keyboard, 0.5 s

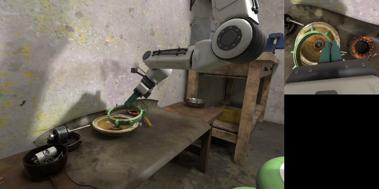R -59 190 721, -65 75 10, 15 -1 99, 8. Camera 766, 1 20 98, 100 -3 0

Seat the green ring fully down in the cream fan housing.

> a38 f26 w8 k9 j3 x8
